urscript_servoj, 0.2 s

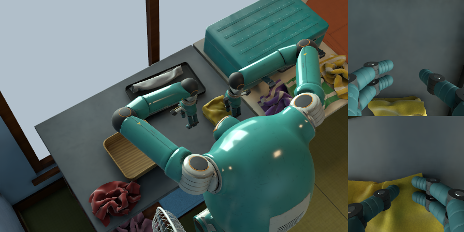R joints 74 62 -85 123 72 -72 -96, 340 -184 798, -2 1 -100, -100 9 3, 16, tips 0 -18 145, 12 16 146, -12 16 146. L joints 89 40 -81 111 -96 82 89, 371 36 878, -2 1 -100, 100 -2 -2, 35, tips 0 27 146, 12 -25 147, -12 -25 146. Torso joints 475. Base. Camera -393 620 2466, 43 -29 -85, -53 -85 2
servoj([1.2841, 1.0840, -1.4861, 2.1419, 1.2490, -1.2489, -1.6687]) # right
rq_move(222) # right
set_thumb([0.000, -0.018, 0.145]) # right
set_index([0.012, 0.016, 0.146]) # right
set_middle([-0.012, 0.016, 0.146]) # right
servoj([1.5589, 0.6904, -1.4086, 1.9318, -1.6793, 1.4275, 1.5523]) # left
rq_move(184) # left
set_thumb([0.000, 0.027, 0.146]) # left
set_index([0.012, -0.025, 0.147]) # left
set_middle([-0.012, -0.025, 0.146]) # left
set_torso([0.475])
set_base([0.000, 0.000, 0.0000])

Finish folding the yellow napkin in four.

servoj([1.2835, 1.0835, -1.4866, 2.1400, 1.2485, -1.2486, -1.6693]) # right
rq_move(220) # right
set_thumb([0.000, -0.019, 0.146]) # right
set_index([0.012, 0.016, 0.147]) # right
servoj([1.5631, 0.6170, -1.4166, 1.8922, -1.6980, 1.4259, 1.5703]) # left
rq_move(175) # left
set_thumb([0.000, 0.029, 0.146]) # left
set_index([0.012, -0.028, 0.147]) # left
set_middle([-0.012, -0.028, 0.146]) # left
set_base([0.000, 0.000, 0.0001])
